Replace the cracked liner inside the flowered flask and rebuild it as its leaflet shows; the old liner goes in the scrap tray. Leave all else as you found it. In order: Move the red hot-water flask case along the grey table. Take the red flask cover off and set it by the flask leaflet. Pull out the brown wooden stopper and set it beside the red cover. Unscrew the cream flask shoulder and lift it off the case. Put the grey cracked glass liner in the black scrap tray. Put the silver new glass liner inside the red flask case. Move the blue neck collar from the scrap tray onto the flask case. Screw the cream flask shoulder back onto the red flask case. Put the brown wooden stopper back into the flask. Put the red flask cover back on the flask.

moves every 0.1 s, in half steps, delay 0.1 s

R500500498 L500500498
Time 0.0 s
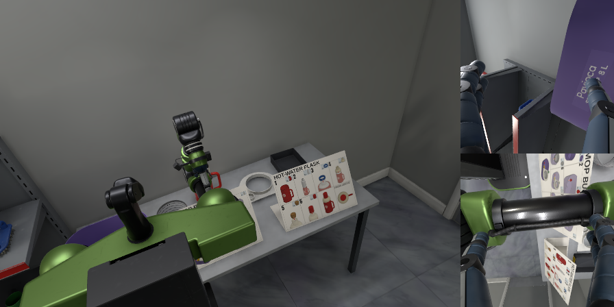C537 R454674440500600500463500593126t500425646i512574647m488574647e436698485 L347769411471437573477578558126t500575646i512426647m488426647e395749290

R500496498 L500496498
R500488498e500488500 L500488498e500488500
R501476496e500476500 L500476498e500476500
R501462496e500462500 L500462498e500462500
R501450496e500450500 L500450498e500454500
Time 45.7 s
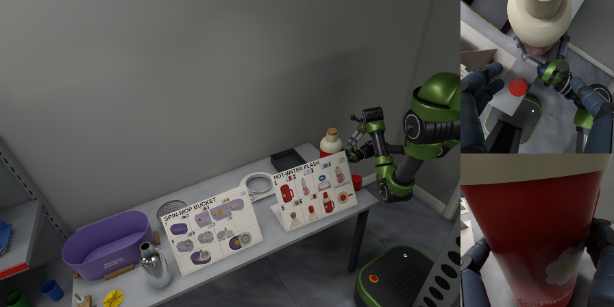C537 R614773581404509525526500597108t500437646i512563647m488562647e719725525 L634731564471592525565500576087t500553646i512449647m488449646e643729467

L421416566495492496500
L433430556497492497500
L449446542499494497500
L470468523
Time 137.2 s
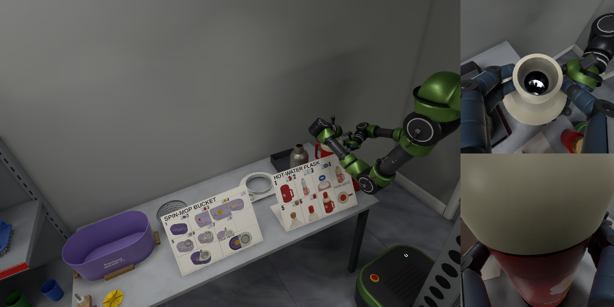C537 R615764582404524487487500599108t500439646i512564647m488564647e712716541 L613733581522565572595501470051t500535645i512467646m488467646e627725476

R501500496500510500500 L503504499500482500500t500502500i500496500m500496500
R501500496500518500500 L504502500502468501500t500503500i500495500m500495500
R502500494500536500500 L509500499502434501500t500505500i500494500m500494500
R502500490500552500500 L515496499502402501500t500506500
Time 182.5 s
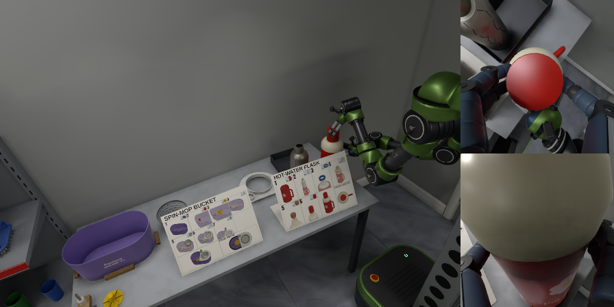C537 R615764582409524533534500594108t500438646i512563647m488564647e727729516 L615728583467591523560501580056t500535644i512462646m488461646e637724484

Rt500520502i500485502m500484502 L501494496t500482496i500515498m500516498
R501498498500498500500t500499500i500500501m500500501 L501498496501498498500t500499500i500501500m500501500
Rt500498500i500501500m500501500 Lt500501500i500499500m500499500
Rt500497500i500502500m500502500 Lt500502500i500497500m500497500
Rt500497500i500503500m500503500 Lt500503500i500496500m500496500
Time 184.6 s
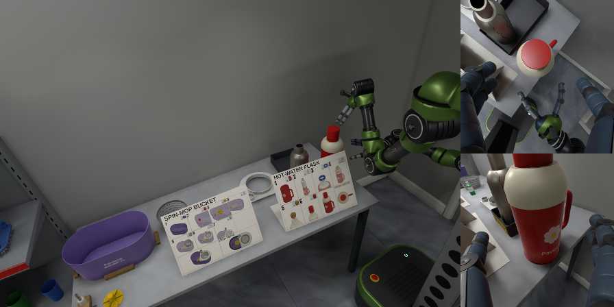C537 R640757572409524533534500594126t500425646i512574647m488574647e743732498 L624703576468592524560501580105t500562645i512440647m488440647e639718494

hold
R501500498
hold
hold
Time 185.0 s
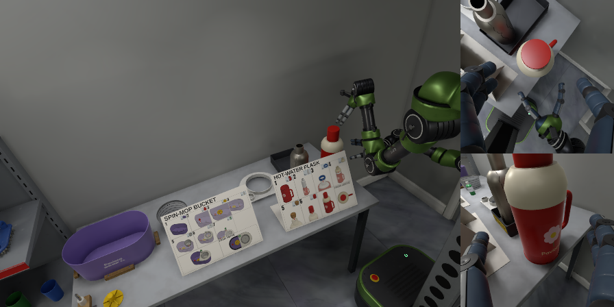C537 R640757573409524533534500594126t500425646i512574647m488574647e743732498 L624703576468592524560501580105t500562645i512440647m488440647e639718494

R501500498
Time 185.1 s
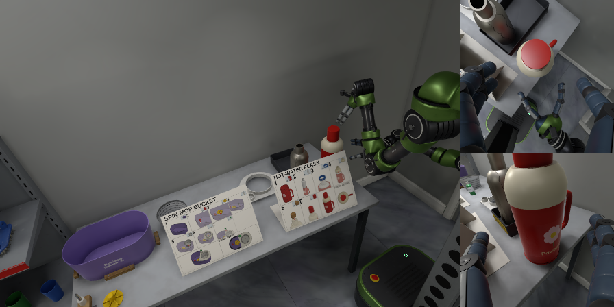C537 R640757573409524533534500594126t500425646i512574647m488574647e743732498 L624703576468592524560501580105t500562645i512440647m488440647e639718494

hold
hold
hold
hold
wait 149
done
